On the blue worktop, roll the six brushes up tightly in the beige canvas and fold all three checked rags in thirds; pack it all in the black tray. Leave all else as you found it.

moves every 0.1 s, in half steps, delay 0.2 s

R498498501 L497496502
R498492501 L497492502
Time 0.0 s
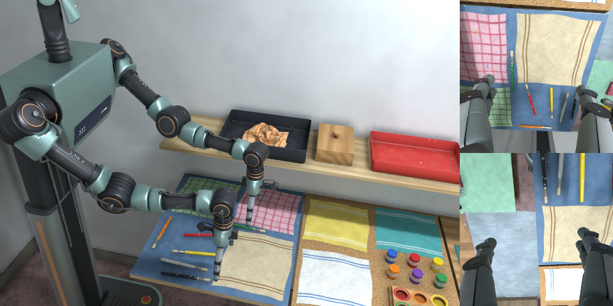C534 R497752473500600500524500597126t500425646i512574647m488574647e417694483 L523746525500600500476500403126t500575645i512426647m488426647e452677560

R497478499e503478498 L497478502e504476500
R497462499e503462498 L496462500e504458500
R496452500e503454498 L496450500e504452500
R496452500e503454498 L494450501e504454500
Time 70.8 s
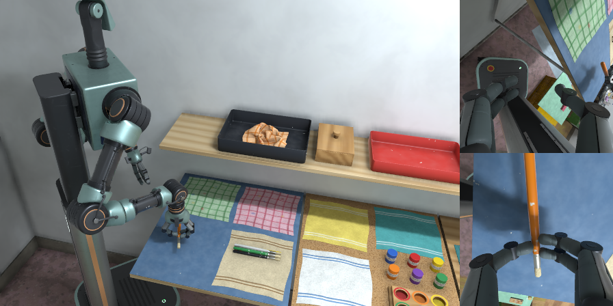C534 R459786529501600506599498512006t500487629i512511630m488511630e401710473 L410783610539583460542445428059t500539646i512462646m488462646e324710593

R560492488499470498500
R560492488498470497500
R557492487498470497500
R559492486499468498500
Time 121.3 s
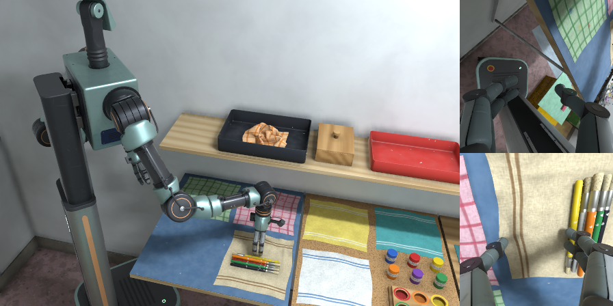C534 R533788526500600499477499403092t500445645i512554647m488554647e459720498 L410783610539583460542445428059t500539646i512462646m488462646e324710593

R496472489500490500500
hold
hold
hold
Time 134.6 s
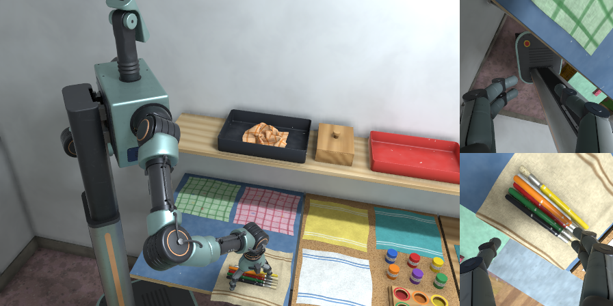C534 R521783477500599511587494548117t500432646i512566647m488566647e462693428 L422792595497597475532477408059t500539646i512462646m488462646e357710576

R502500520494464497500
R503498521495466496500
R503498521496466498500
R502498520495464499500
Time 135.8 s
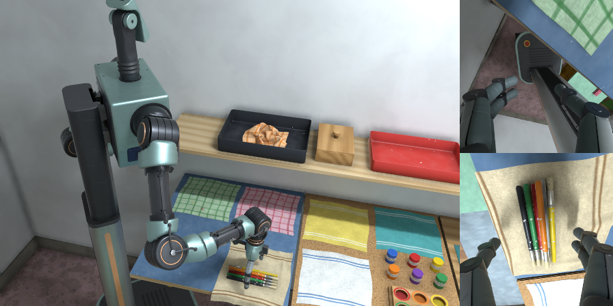C534 R524784488500600500530500595117t500432646i512567647m488567647e457715447 L422792595497597475532477408059t500539646i512462646m488462646e357710576

R500520507
R498522504
R498522501
R500520500
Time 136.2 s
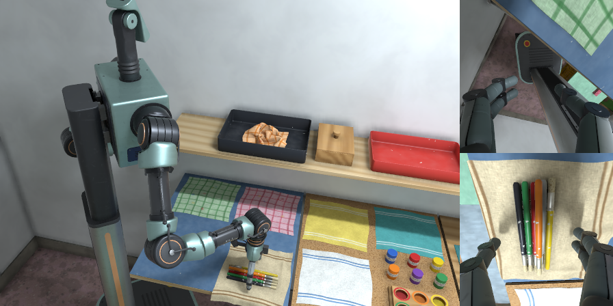C534 R524789490500600500524500597117t500432646i512567647m488567647e455719452 L422792595497597475532477408059t500539646i512462646m488462646e357710576

R500518500
R500514500
R498508501
R499502503
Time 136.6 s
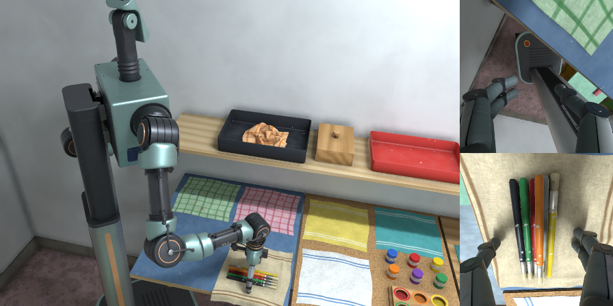C534 R524793490500600500524500597117t500432646i512567647m488567647e455720454 L422792595497597475532477408059t500539646i512462646m488462646e357710576

hold
hold
R498502504
R498502508502500499500
R496502509
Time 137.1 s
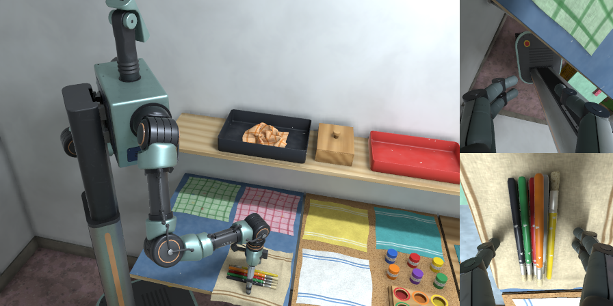C534 R524793490500600500524500597119t500431645i512567647m488567647e454721455 L422792595497597475532477408059t500539646i512462646m488462646e357710576

R494502510t500502501
R494502513m500500499
R494502513t500503501i500500499
R494502513t500504501
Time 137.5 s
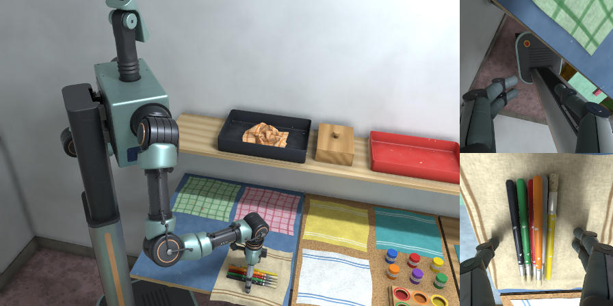C534 R523793492500600500524500597120t500430645i512567647m488567647e453722456 L422792595497597475532477408059t500539646i512462646m488462646e357710576

R493502511503504501500
R493502511503512501500t500504501i500501500m500500501
R491502512500518500500t500504501
R490502515500520500500
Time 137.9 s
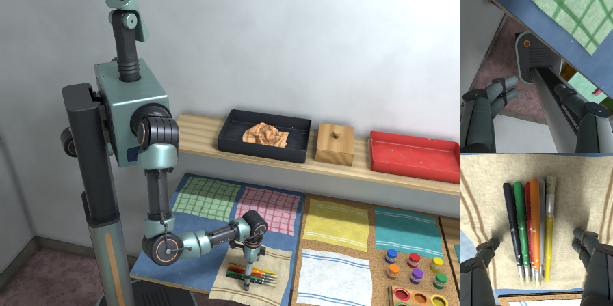C534 R522793494500600501527499596119t500431645i512567646m488567646e452723458 L422792595497597475532477408059t500539646i512462646m488462646e357710576

R488502516502520499500
R487502514503522501500
R487502514503522501500
R487502514502522499500
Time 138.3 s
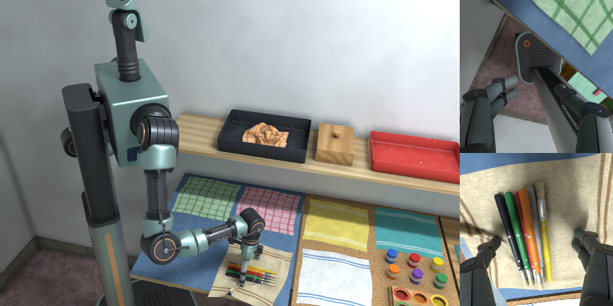C534 R520793497501600500542500591117t500433645i512567646m488567647e450724461 L422792595497597475532477408059t500539646i512462646m488462646e357710576

R485502513500524500500m500501499
R483502514501524502500t500501501
R485502513503522501500
R484502516502524499500
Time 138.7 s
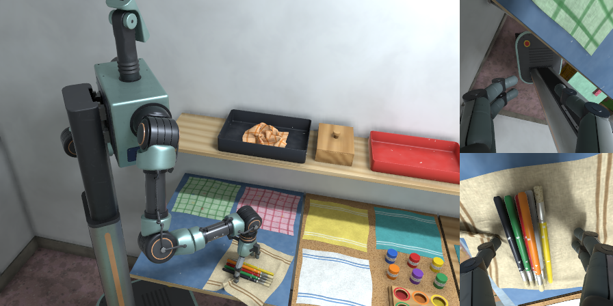C534 R518793500500600500556500583117t500433646i512567646m488567646e448725464 L422792595497597475532477408059t500539646i512462646m488462646e357710576

R481502515502524499500
R481502515502524499500
R481502515502524499500
R480502517502526499500t500501500
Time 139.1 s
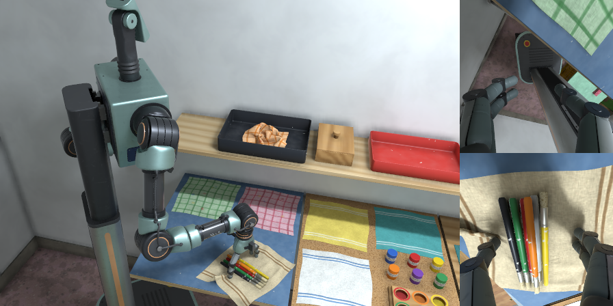C534 R514793503501600500569500572118t500432646i512567646m488567646e444726467 L422792595497597475532477408059t500539646i512462646m488462646e357710576

R478502518502526499500
R480502517502524499500
R480502514502522499500
R484502509502516499500
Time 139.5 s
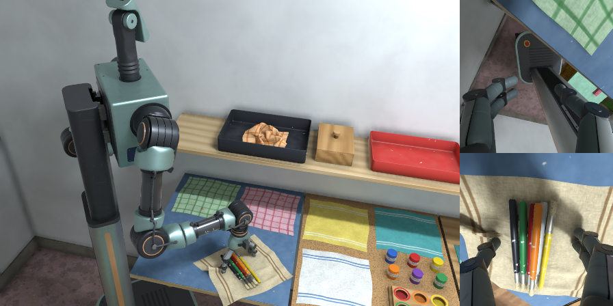C534 R511793506501600500581499559118t500432646i512567646m488567646e440727470 L422792595497597475532477408059t500539646i512462646m488462646e357710576

R493502504
hold
hold
hold
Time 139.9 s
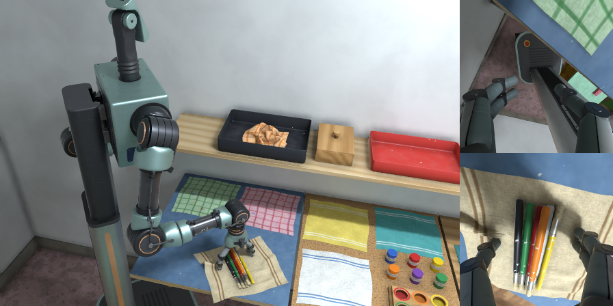C534 R509793507501600500584499554118t500432645i512567646m488567646e438728472 L422792595497597475532477408059t500539646i512462646m488462646e357710576

R489502504500512500500
R478502506500522500500
R473502506502526499500
R473502506502528499500
R473502506502528499500
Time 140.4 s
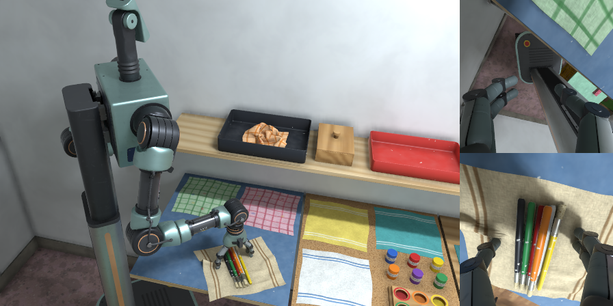C534 R506793508500600500589500545118t500432645i512567646m488567646e435727473 L422792595497597475532477408059t500539646i512462646m488462646e357710576

R472502507501526497500t500500501
R472502507499526498500
R472502507500526500500
R472502507502526499500
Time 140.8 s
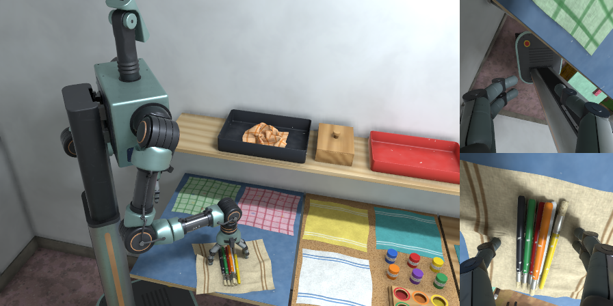C534 R501793510501600500596499527118t500432646i512567646m488567646e429727476 L422792595497597475532477408059t500539646i512462646m488462646e357710576

R471504505501526497500
R471504505501524497500t500500499
R472504507502524499500
R472504507500524500500
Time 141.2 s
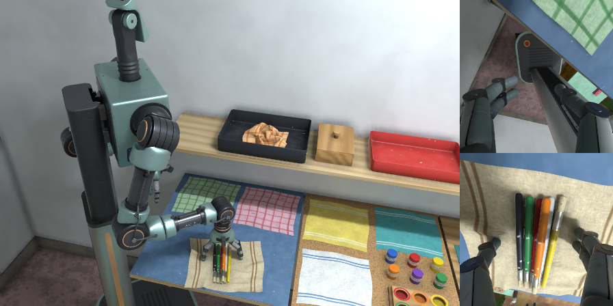C534 R495793511501600500600499508118t500432646i512567646m488567646e423725478 L422792595497597475532477408059t500539646i512462646m488462646e357710576

R473502506499524498500
R473502506499524498500t500499500
R473502506501522497500
R473502506502520499500
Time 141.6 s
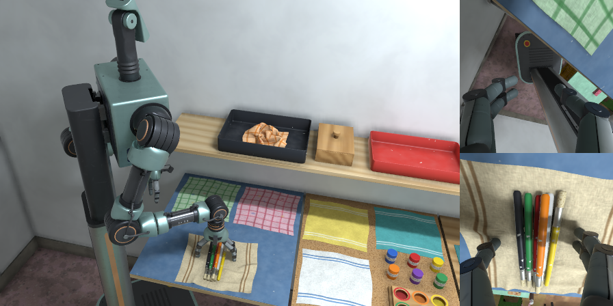C534 R490793512501600500600499491118t500432645i512568646m488568646e417724482 L422792595497597475532477408059t500539646i512462646m488462646e357710576

R475502505500520500500
R475502505499520498500
R477502504499518498500t500500501m500499501
R477502504499516498500
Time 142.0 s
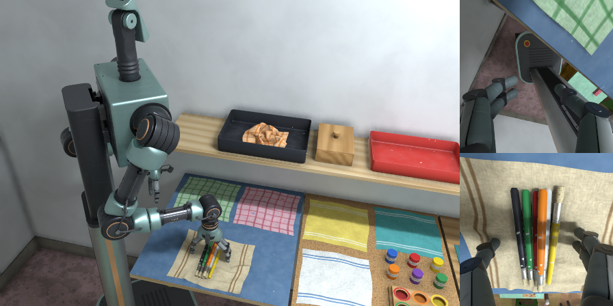C534 R484793514500600500597500476119t500432645i512567646m488568646e411721485 L422792595497597475532477408059t500539646i512462646m488462646e357710576

R480502505499516498500
R488502503
R496502500500504500500
hold
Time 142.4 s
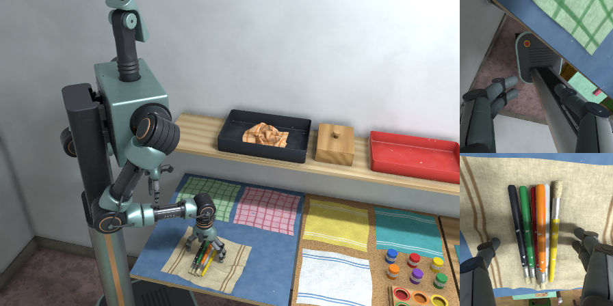C534 R480793515501600500594499465118t500432646i512567646m488567647e407719488 L422792595497597475532477408059t500539646i512462646m488462646e357710576

hold
hold
R500502500499496498500
R498504501499490498500
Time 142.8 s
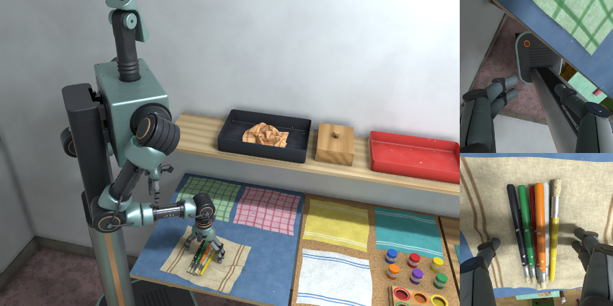C534 R480793515500600500594500465118t500432646i512567646m488567647e407719488 L422792595497597475532477408059t500539646i512462646m488462646e357710576

R498504501499486498500t500501499
R500502500499488498500
R500494500499492498500
R499486498502496499500t500505500i500496500m500497499
